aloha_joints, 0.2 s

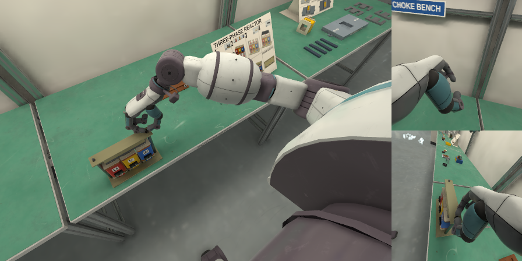R joints 46 49 -44 116 76 -66 -12, 538 -116 929, -16 9 -98, 47 88 0, 0, tips 24 43 133, 29 71 136, 9 54 90. L joints 99 83 -98 103 36 -14 99, 758 481 1144, 52 -52 -67, -84 -44 -32, 18, tips 24 -31 134, 25 -86 135, 8 -54 93. Torso joints 536. Base. Camera 128 -41 1500, 45 -32 -83, -58 -82 0
[1.737, 1.445, -1.704, 1.803, 0.625, -0.241, 1.733, 0.15, 0.024, -0.031, 0.134, 0.025, -0.086, 0.135, 0.008, -0.054, 0.093, 0.807, 0.860, -0.770, 2.026, 1.320, -1.160, -0.204, 0.00, 0.024, 0.043, 0.133, 0.029, 0.071, 0.136, 0.009, 0.054, 0.090, 0.536, 0.000, 0.000, 0.000]

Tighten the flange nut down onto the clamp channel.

[1.737, 1.446, -1.704, 1.804, 0.626, -0.241, 1.732, 0.16, 0.024, -0.031, 0.134, 0.025, -0.086, 0.135, 0.008, -0.054, 0.093, 0.806, 0.860, -0.770, 2.027, 1.320, -1.159, -0.204, 0.00, 0.026, 0.062, 0.124, 0.031, 0.053, 0.125, 0.009, 0.054, 0.086, 0.536, 0.000, 0.000, 0.000]
